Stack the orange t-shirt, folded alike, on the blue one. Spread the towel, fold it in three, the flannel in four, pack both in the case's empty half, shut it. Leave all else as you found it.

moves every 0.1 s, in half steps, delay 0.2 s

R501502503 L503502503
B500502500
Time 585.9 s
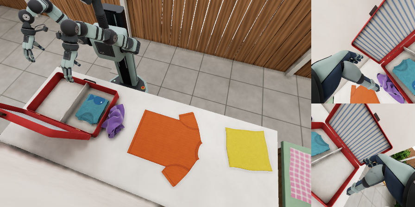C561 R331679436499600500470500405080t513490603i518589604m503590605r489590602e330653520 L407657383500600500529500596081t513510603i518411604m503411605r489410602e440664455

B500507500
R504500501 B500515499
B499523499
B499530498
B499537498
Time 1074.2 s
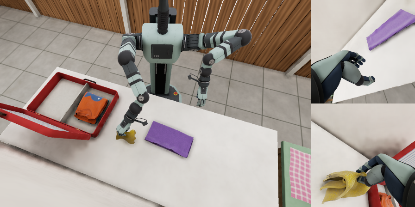C561 R459735330487598488428482433002t503524604i518536604m505541607r489540603e468663411 L576731385500600500504500600050t512492604i518429605m503429605r489429602e628657443

R525502468499504502500
R535506463497506503500
R536506468497508503500
R525506483497506503500
R512512502497502503500
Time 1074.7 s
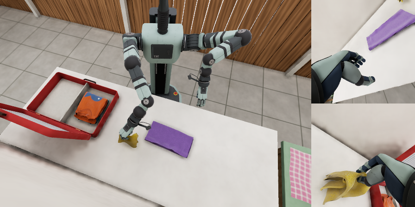C561 R465736323485598488426481436002t503524604i518536603m505541607r489540603e479675408 L576731384500600500504500600050t512492604i518429605m503429605r489429602e628657443

R494522523494502504500
R489534540494502504500
R486534548495500503500
R488530549497500503500
R488526549497500503500
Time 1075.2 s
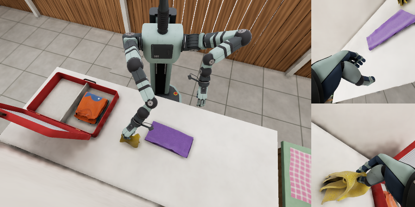C561 R465742328482597484426476438002t503524604i518536603m505541607r489540603e477672408 L576731385500600500504500600050t512492604i518429605m503429605r489429602e628657443

R488524549497500503500
R486520548
R485520550499500502500
R483516551
R485516550e473488504
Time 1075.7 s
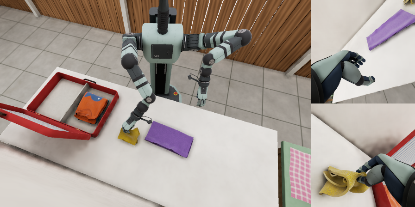C561 R462748340479596482427472438002t503524604i518536604m505542607r489540603e471666410 L576731385500600500504500600050t512492604i518429605m503429605r489429602e628657443

R487514546500500500500
R488512542
R489508534500498500500
R492508525
R496504513
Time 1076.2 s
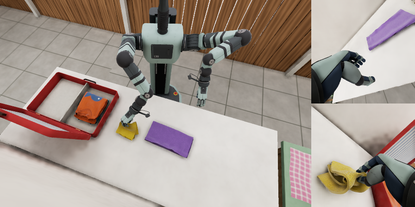C561 R459751351479596482427472437002t503524604i518536604m505542607r489540603e465663411 L576731385500600500504500600050t512492604i518429605m503429605r489429602e628657443

R498502506
hold
hold
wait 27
R499502502500498500500 L484502490498508499500t500498500i500501500m500501500r500501500
R499502504500496500500 L469506479496518501500t500495500i500505500m500504500r500505500
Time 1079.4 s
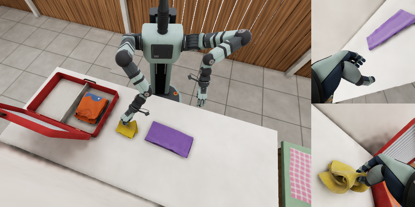C561 R459751353479596482428472437002t503524604i518536604m505542607r489540603e465663411 L576731385500600500504500600050t512492604i518429605m503429605r489429602e628657443

R497500503500492500500 L451508469494528500500t500495500m500505500
R497500501498490499500 L441510463494534500500t500495500i500505500m500505500r500505500
R497502501498490499500 L435512461493536502500t500496500i500505500m500505500r500505500
R497502503500492500500 L432514463492536504500t500496500i500505500m500505500r500505500
R499500504500492500500 L432516463492534504500t500496500i500505500m500505500r500505500
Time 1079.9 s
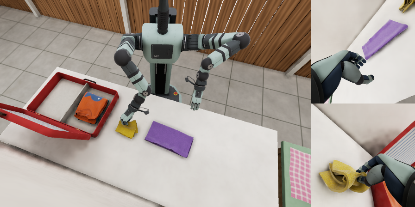C561 R458751353481596480432472432002t503524604i518537604m505542607r489540603e463662411 L563733376499600496528504596038t513486604i518435605m503435605r489435602e624658435

R499500502500490500500 L432516464492534504500i500505500m500505500r500505500
R499502502500490500500 L429518466492534504500t500496500i500505500m500505500r500505500
R497500503500492500500 L427518467492534504500i500505500m500505500r500505500
R499500502500492500500 L426518469492532506500t500496500i500505500m500505500r500505500e465528454
R499502502500492500500 L426518469494532506500t500496500i500505500m500505500r500505500
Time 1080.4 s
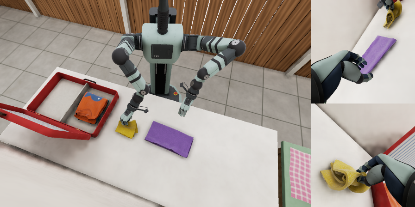C561 R458751353482596479438472427002t504524604i518537604m505542607r489539603e460660412 L545738366494599491555511583026t513481604i518443605m503442605r489443602e615661424

R499502502498492499500 L426520469494532506500t500496500i500505500m500505500r500505500
R499500502498492499500 L424520470494530506500t500496500i500505500m500505500r500505500
R499500504500492500500 L419522471493530508500t500496500i500505500m500505500r500505500
R499500504500492500500 L417522470493530508500t500496500i500505500m500505500r500505500
R499502502500492500500 L415524471493530508500t500496500i500505500m500505500r500505500
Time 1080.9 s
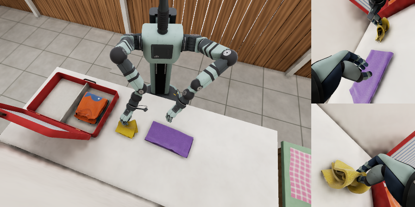C561 R458751353484596478443472422003t504524604i518537604m505542607r489539603e458659413 L525743358486598488575519563013t513476604i518450605m503450605r489450602e604668413

R499500502500492500500 L412524473492530510500t500496500i500505500m500505500r500505500
R499500502500492500500 L410528474494530511500t500496500i500505500m500505500r500505500
R499500502498494499500 L409530476495528509500t500495500m500504500
R499502502498494499500 L410532480496526507500t500495500
R499502502500494500500 L415536484496524507500t500495500
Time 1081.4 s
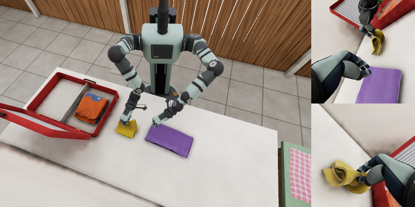C561 R458751353485596477449472419003t505524604i518537604m505542607r489539603e455658414 L502749350475596489587527540000t513470604i518457606m503457606r489457602e586679403

R499500502500494500500 L423538489499522504500t500495500
R501500503500494500500 L436538495499518502500t500497499i499503499m500501499
L451534501499512502500t501491497i499506498m500503499
R499500502500498500500 L468528502499508502500t501492497
L485516501t500496499i500503499m500501500
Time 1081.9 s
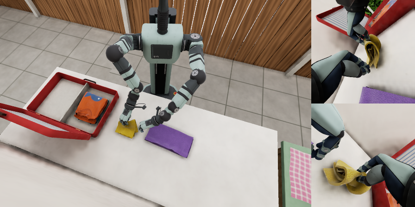C561 R458751353487596476453473416003t505524604i518537604m505542607r489539603e454657415 L483758348470595493592531523000t513466604i518458606m503459605r489458602e566692401

hold
Lt501497499
L501500503t501497499
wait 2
R504502501
L503500503
hold
R501500503
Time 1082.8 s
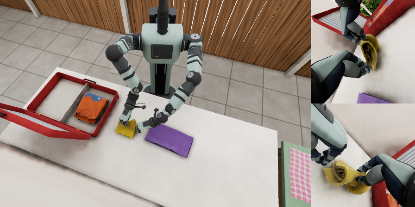C561 R458751353487596476453473416003t505524604i518537604m505542607r489539603e454657415 L481760348470595493593531522000t512466604i518458605m503459605r489458602e563694401

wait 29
Li500502499
hold
Lt500497499
hold
Lt500497499
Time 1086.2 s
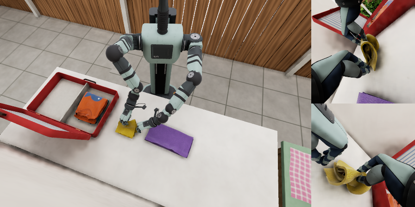C561 R458751353487596476453473416003t505524604i518537604m505542607r489539603e454657415 L481760348470595493593531522000t512467605i518460605m503459605r489458602e564694401

hold
hold
hold
Li500499500
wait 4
L494506500499498497500
L484512499500498494500
L477520499503496492500
L475526498503494491500
L479528499501494490500
L483526501501496492500
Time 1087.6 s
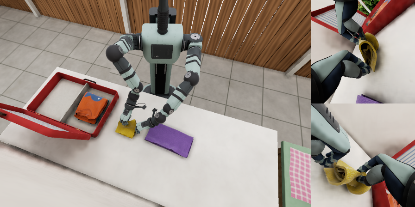C561 R458751353487596476453473416003t505524604i518537604m505542607r489539603e454657415 L478763347474596494593527524000t512467605i518460605m503459605r489458602e557697402

L489520501500498494500t501493497i500504498m501503499r500504500
L493516502501498496500t502485494i499508496m501505498
L497510503501498498500t503480491i498511494m501506497
Li498510495
Li498510495
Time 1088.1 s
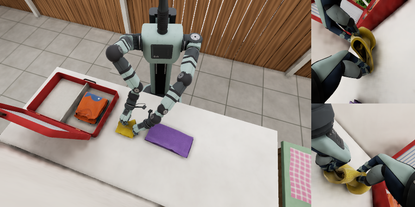C561 R458751353487596476453473416003t505524604i518537604m505542607r489539603e454657415 L474769347480598494594521527000t511466604i518462604m504461605r489461602e550700404

hold
hold
R501502509500498500500
R503506516
R504510525
R505512529
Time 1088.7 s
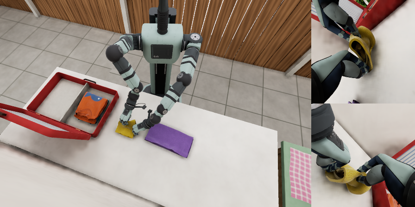C561 R458751354487596476454473416003t505524604i518537604m505542607r489539603e453657415 L474769347480598494594521527000t511463603i517460605m504460605r489462602e550700404

R505512529
R505514529500498500500
R505516529
R505516529
R506516527499498502500
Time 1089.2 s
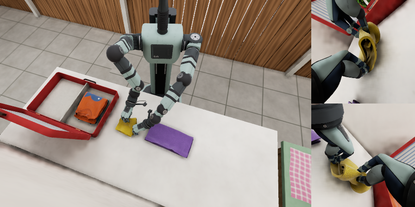C561 R460754360488596476455473415003t505524604i518538604m505542607r489539603e455658414 L474769347480598494594521527000t511463603i517460605m504460605r489462602e550700404

R506518527
R504520527
R506518527
R504518525500498500500
R505516523
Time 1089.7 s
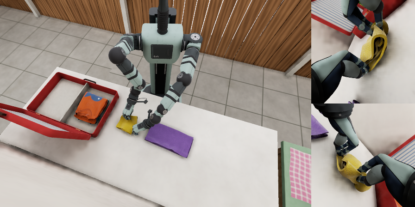C561 R461759367487596476456472415003t505524604i518538604m505542607r489538603e458660412 L474769347480598494594521527000t511463603i517460605m504460605r489462602e550700404

R502514518
R503510511
R502508507 Li500510495m500504497r500496500
R503504505
hold
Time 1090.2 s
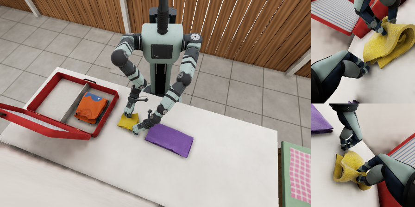C561 R461762371487596475457472414003t505524604i518538604m505542607r489538603e460663411 L474769347480598494594521527000t511463603i517460605m504460605r489462602e550700404

Lt503487495i499508497m500504498
L501498503t502497499i500503499m499501499
R499500502498494499500 L505490504500504500500t501501500i500501500m499500500
R499500502498488499500 L510482508500508500500t501501500i500501500
R499500502500482500500 L515478513500512500500
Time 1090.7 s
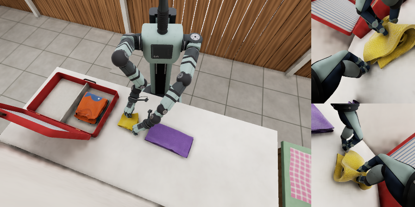C561 R462762371487596475457472414003t505524604i518538604m505542607r489538603e460662411 L474769347480598494594521527000t511463603i519459605m503459605r489458602e550700404

R499500502500480500500e454492510 L515480520500516500500
R499500502500482500500 L513488525501518498500
R499500502500484500500 L511498531501518496500
R501500503500484500500 L507502536500516494500
R501500503498486499500 L505506535500514494500
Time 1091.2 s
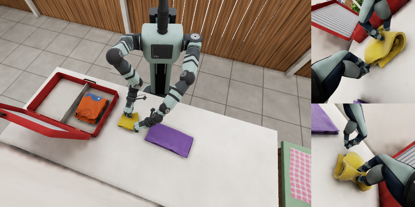C561 R461762371491596474471472408003t506524604i519538604m505542607r489538602e451660414 L477764351480598497597520515000t511465603i519459605m503459605r489458602e555694403

R501500503499490497500 L502508530500512494500m501501499
R500500500501494498500 L499512523502508494500e496504499
R502500501500496500500 L495512515501504496500
R501500503500496500500 L494512511501502498500m500501500
L496508507
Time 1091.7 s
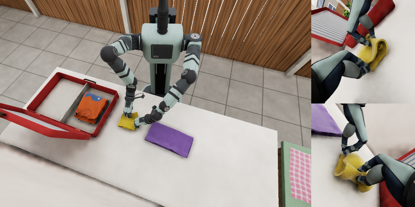C561 R461762371494596473479473406003t507524604i519538604m505542607r489537602e445659416 L477766359485599499599515505000t511465603i519459605m504459605r489458602e555693403

Lt501492497i499507497m500505499r500504500
Lt502485493i498511495m500507497
R502502501 Lt503482492i498511495
hold
Lm502505497
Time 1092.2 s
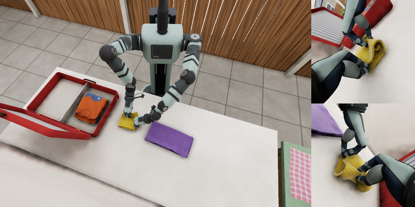C561 R461761371495596473480473406003t507524604i519538604m505542607r489537602e444659416 L477767359486599500599514504000t511463603i519464603m503460605r489461602e555693403

L501504503t506485494i500508496
L501510503i501508496
L499514502
L499514502
L499510502m500508496
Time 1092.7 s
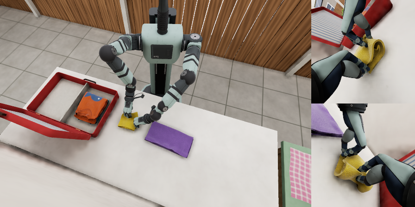C561 R461762371495596473480473406003t507524604i519538604m505542607r489537602e444659416 L477768359486599500599514504000t510461602i517464603m504458606r489462602e554694403

L501508503
hold
L501508503501500498500
hold
hold
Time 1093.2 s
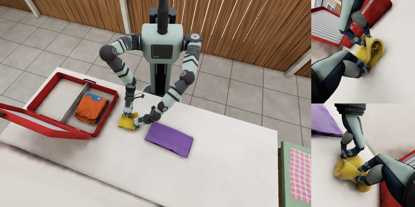C561 R461762371495596473480473406003t507524604i519538604m505542607r489537602e444659416 L476769359486599499599514504000t510461602i517464603m504459606r489462602e554695403

R502492501
R504482501500498500500
R505474504500496500500
R506472506500494500500
R508474507500494500500
